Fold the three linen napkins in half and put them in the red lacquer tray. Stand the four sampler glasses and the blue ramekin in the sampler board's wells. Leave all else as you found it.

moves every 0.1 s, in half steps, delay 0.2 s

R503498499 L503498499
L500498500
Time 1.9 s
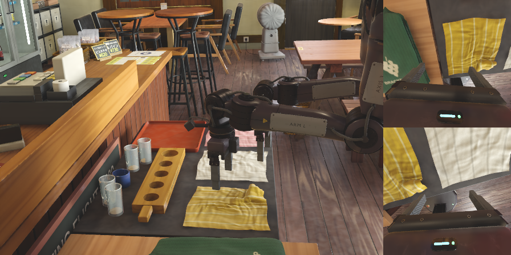C520 R555657608500600500535500594110e644595596 L514642534500600500535500594110e596595498

L496494507501504504500
L489490515501510509500
L480482523502518513500
L472476535500526519500
L469468547501532523500
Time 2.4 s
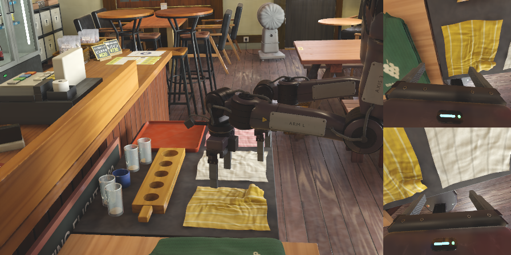C520 R555657607500600500535500594110e644595596 L513640536497600501538501592110e595595497

L468464557504538528500
L470460570503546530500
L479456579503552532500
R502500501 L492456587503560532500
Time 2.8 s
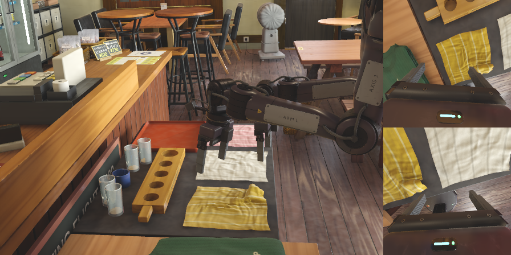C520 R555657608500600500535500594110e644595596 L506634546480598505559508581110e590594494

L509462593503566532500e453486477
L527470594501572530500e446482473
L550484587498578527500e448478471
L573500575495582522500e449476467
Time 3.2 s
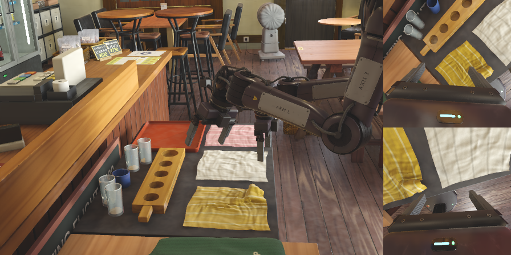C520 R555657608500600500535500594110e644595596 L504625566462591519584525548110e581592489

L595520557491586516500e450472466
L612538531487586508500e450468466
L616550503485582502500e446462466
L603542484487570496500e439454473
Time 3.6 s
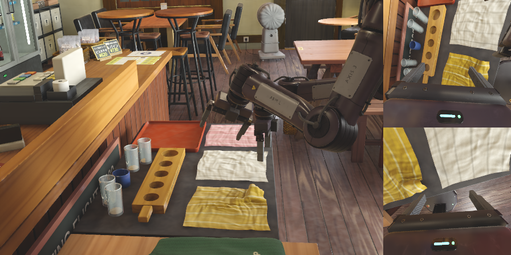C520 R555657608500600500535500594110e644595596 L519626582466586539591541490110e570587482

L571520482490546491500e431446487
L533496489495522488500e428438503
L506480494495506488500e430434510
L495476490493500489500e436430511
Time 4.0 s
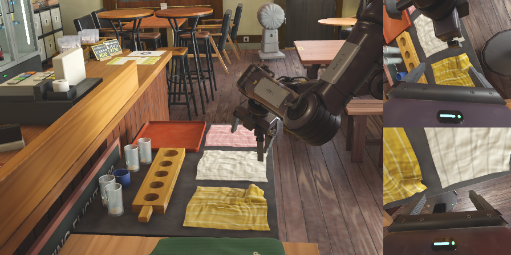C520 R555657608500600500535500594110e644595596 L540634581488590542574537444110e557577475

L488480479490496491500e441426507
L482482465488492490500e449424503
R503498499 L478482456487488490500e456424501
L474484450484484491500e462424501
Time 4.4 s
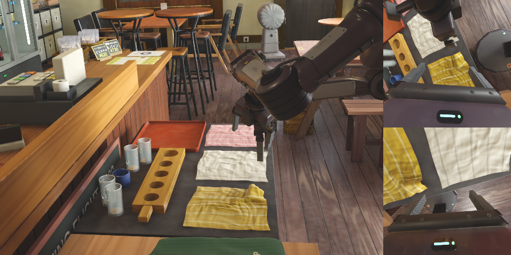C520 R555657608500600500535500594110e644595596 L539630578495593538576528441110e543562477

L469484444483482493500e469424499
L466482441483480493500e476428497
L467480437483478493500e482432497
L467478437483478495500e486436498
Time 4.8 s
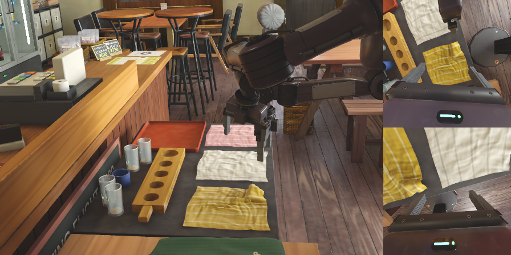C520 R555657608500600500535500594110e644595596 L532627567498596526584516448110e535545476

L468476440482478497500e490442499
L470476442485476495500e494444494
L473476445487476496500e498450493
L476476449488478498500e497458497
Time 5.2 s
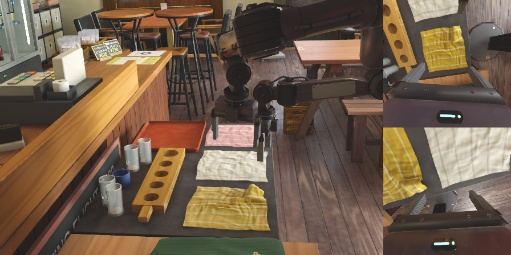C520 R555657608500600500535500594110e644595596 L524622553499599514592506462110e532531474

L480478456490480499500e500464494
L484480464492484500500e501470496
L488482471492486500500e500474500
L493488477494488498500e499480502
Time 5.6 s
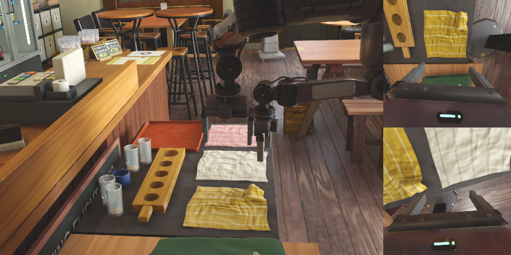C520 R555657607500600500535500594110e644596596 L518617542500600505598502478110e531521472

L497492484496492499500e500486500
L499494491
hold
L502498501
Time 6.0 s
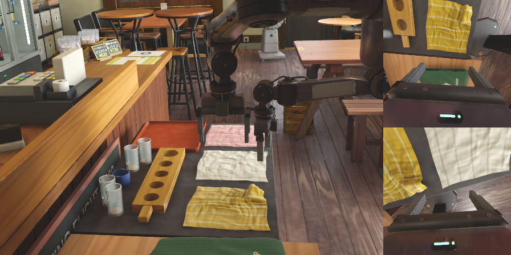C520 R555657608500600500535500594110e644595595 L516614537500600501599500487110e532516471

hold
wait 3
L504498499
L506496500
hold
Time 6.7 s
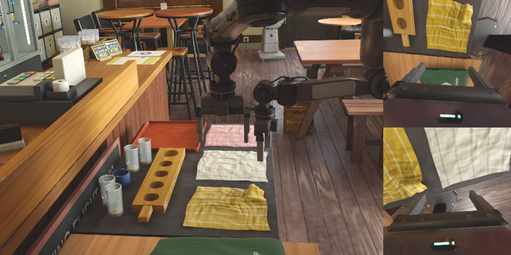C520 R555657607500600500535500594110e644595595 L516614536500600500599500487110e532516471

hold
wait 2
R498498499
R492496498501500503500
R485496493503502505500
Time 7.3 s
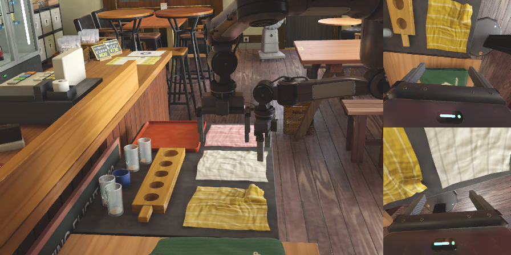C520 R555657608500600500535500594110e644595595 L516614536500600500599500487110e532515470

R480496492502502507500
R474494488501502509500
R467492484501504511500e487504507
R460490479502504513500
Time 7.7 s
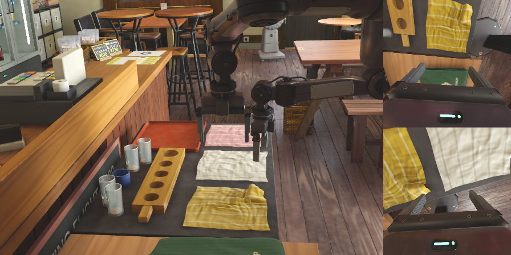C520 R551656606496600502536500593110e643595596 L516614536500600500599500487110e532515470

R459488477500504515500
R455486469497504516500e478498504
R453484462497506518500e476498511
R453484456495506517500e474496511
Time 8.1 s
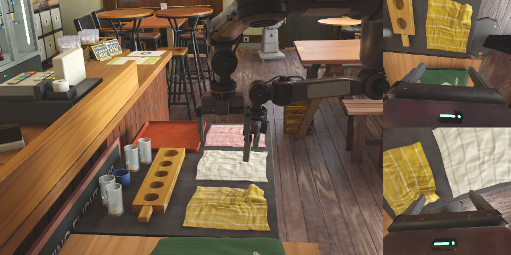C520 R541654601487599502539503592110e640595597 L516614536500600500599500487110e532516470

R453482448490504518500e470496508
R453478441488502517500e470496508
R458478434484502516500e468496509
R463474425480502517500e467494513
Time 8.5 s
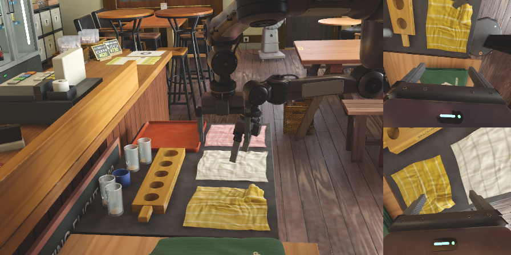C520 R530651591474597498541513590110e635595600 L516614536500600500599500487110e532516470

R467468418476498516500e463492518
R470460409474492515500e455488524
R470442401474480517500e441480536
R467422406478462523500e428468555
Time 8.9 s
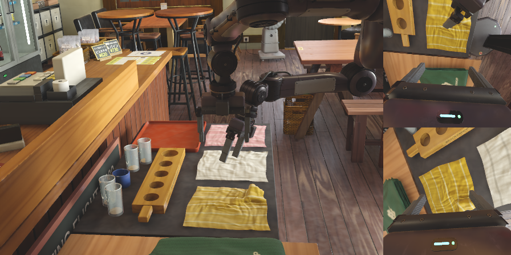C520 R521645573463591484538531587110e629594603 L516614536500600500599500487110e532516470

R465412430490448531500e424456569
R464410455505440539500e429448574
R467410473513434546500e434438576
R474414483518430550500e443430576
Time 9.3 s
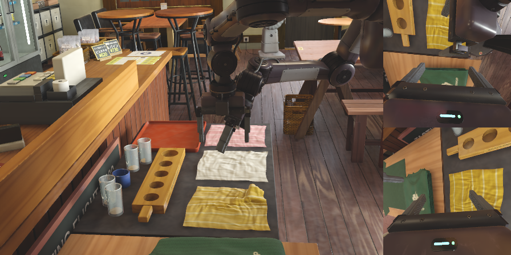C520 R513628555455581462503544590110e615587615 L516614536500600500599500487110e532516470

R483422493522430551500e451424575 L504498501
R496434501525434548500e459420571
R506446506524436543500e467416565
R520456508522440536500e473416554
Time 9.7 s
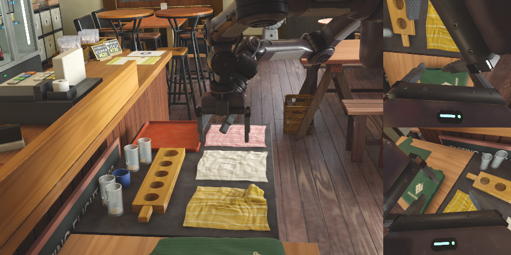C520 R508611552451570448445520581110e603573632 L516614536500600500599500487110e532516470

R532468510521444526500e477418545
R545482510522450515500e475422532
R554496508523456507500e476426522
R562510511526464498500e474428511
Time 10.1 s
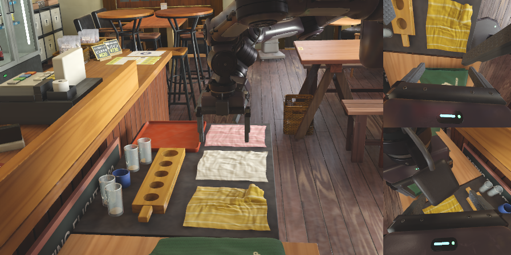C520 R513603554459569440413491549110e597554644 L516614536500600500599500487110e532516470

R568520517529470488500e472430502
R570524524532478485500e469432492
R566526535535484482500e471438487
R561526546535490482500e472440483
